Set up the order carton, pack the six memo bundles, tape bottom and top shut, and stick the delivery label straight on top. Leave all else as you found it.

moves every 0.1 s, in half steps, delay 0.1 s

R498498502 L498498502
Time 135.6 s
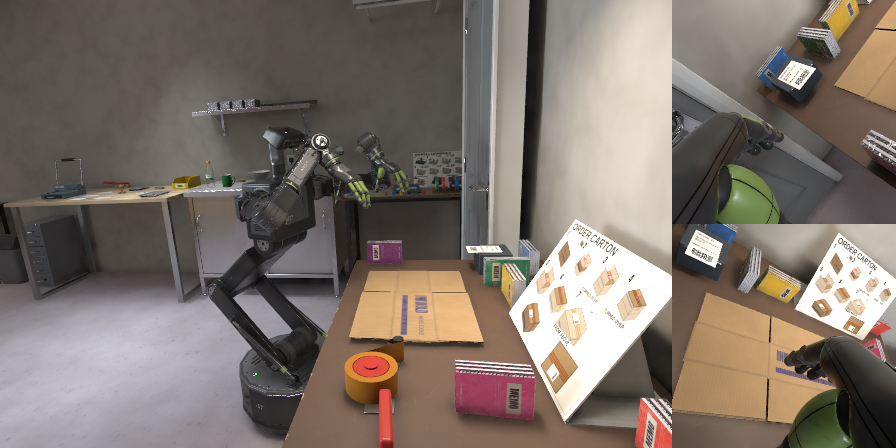C513 R509557582500600500586500448096t515488623i521606624m504606625r487607622l472604602e445557555 L549560650500600500415500552096t515512623i521394624m504394625r487393622l472396602e546557722

R498494502 L498494502
R498486502e500488500 L498486502e500488500
R500474502e500476500 L498476500e500476500
R500464500e500468500 L498464500e500468500
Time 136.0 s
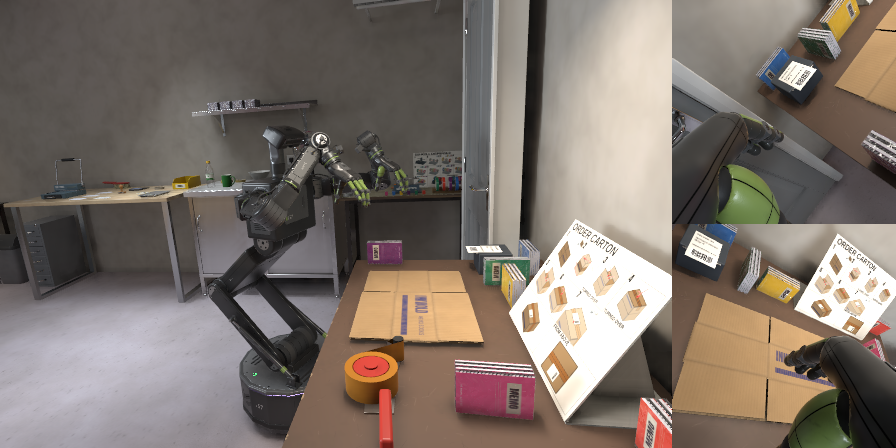C513 R509555582500600500586500448096t515488623i521606624m504606625r487607622l472604602e445556556 L549558650500600501415500552096t515512623i521394624m504394625r487393622l472396602e546556722

R498456500e504462503 L498456502e501462496
R498448502e504456503 L498448502e501456496
R498452502e500456500 L500452502e500456500
R498458502e500458500 L498456502e500458500
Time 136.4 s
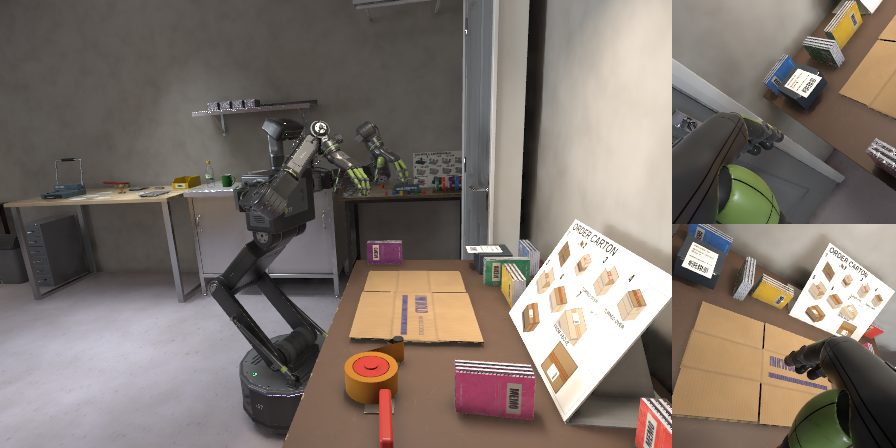C513 R509545582500600500586500448096t515488623i521606624m504606625r487607622l472604602e445547556 L549548650500600500415500552096t515512623i521394624m504394625r487393622l472396602e546547721

R498458502e500460500 L498458502e500460500
R498460502e500462500 L498460502e500462500
R498460502e500462500 L498460502e500462500
R498460502e500462500 L498460502e500462500
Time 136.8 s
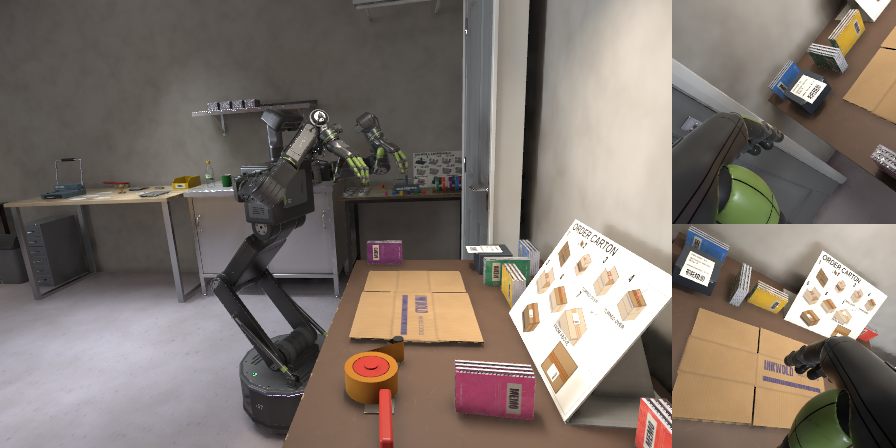C513 R509536582500600500586500448096t515488623i521606624m504606625r487607622l472604602e445538556 L549539650500600501415500552096t515512623i521394624m504394625r487393622l472396602e546538721

R498458502e500462500 L498458502e500462500
R498460502e500464500 L498460502e500464500
R498464502e500468500 L498466502e500468500
R498468502e500470500 L498468502e500470500
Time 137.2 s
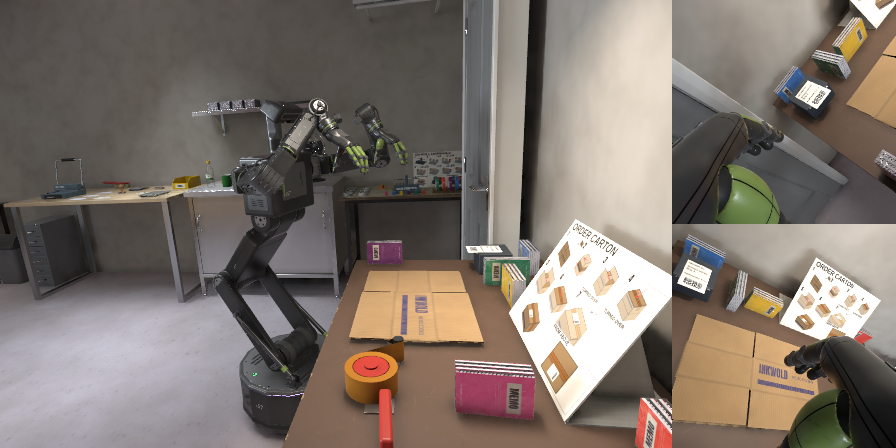C513 R509528582500600500586500448096t515488623i521606624m504606625r487607622l472604602e445529556 L549531650500600500415500552096t515512623i521394624m504394625r487393622l472396602e546530721

R498470502e500472500 L500468502e500470500
R498468502e500470500 L500468500e500470500
R498468502e500470500 L498468502e502470500
R498460502e500464500 L498460502e502466500
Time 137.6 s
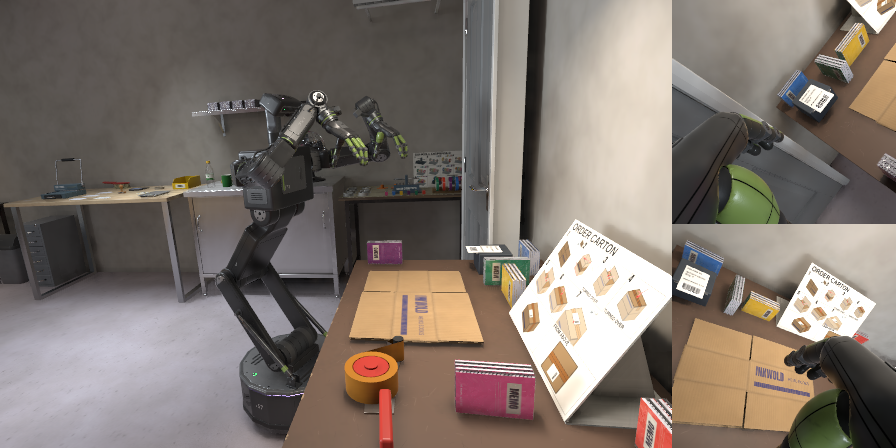C513 R509521582500600500586500448096t515488623i521606624m504606625r487607622l472604602e445523556 L549524650500600501415499552096t515512623i521394624m504394625r487393622l472396602e546523721

R498456502e500460500 L498456502e500460500
R498462502e500466500 L498464502e500464500
R498468502e500470500 L498468502e500468500
R498472502e498474498 L498472502e500474500
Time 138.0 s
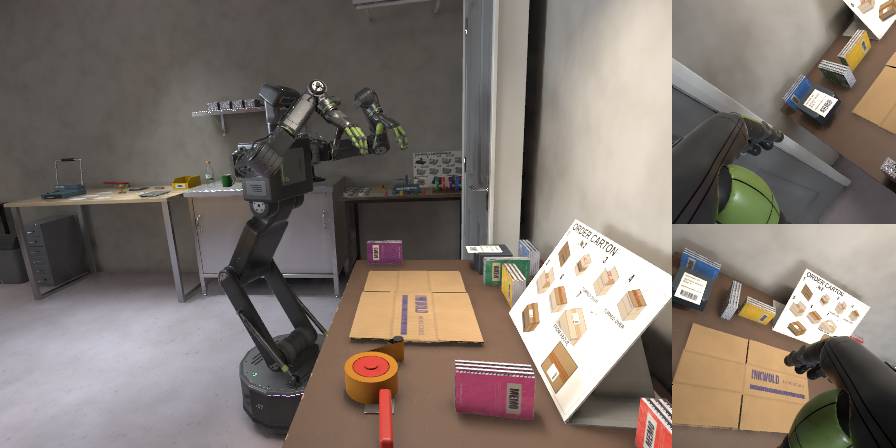C513 R509514582500600500586500448096t515488623i521606624m504606625r487607622l472604602e445514556 L549517650500600501415500552096t515512623i521394624m504394625r487393622l472396602e546515721

R498482502e498480498 L498480502e500480500
hold
hold
hold
